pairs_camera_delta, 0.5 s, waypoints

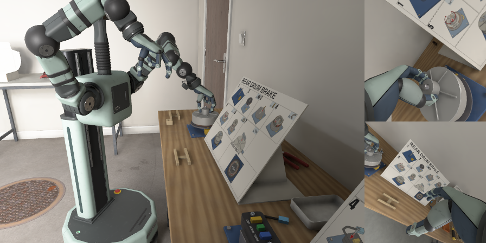R -86 -144 752, -2 94 34, 99 6 -13, 75, tips 13 -5 104, 20 83 105, 5 83 105, -9 34 56. L 107 -51 1114, 1 94 33, -100 1 -1, 29, tips 13 -15 105, 20 -57 106, 4 -56 105, -8 -36 47. Base. Camera 421, 0 -94 -33

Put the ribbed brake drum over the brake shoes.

R: position x=+0 y=+0 z=+0 grip=-1 thumb thumb_x=+0 thumb_y=+0 thumb_z=+0 index index_x=+0 index_y=+0 index_z=+0 ring ring_x=+0 ring_y=+0 ring_z=-1 | L: position x=+0 y=+10 z=+4 grip=-15 thumb thumb_x=+2 thumb_y=-24 thumb_z=-6 index index_x=-2 index_y=+14 index_z=-4 middle middle_x=+0 middle_y=+10 middle_z=-4 ring ring_x=+0 ring_y=+0 ring_z=+0 | base forward=+0 left=+0 turn_left=+0.0
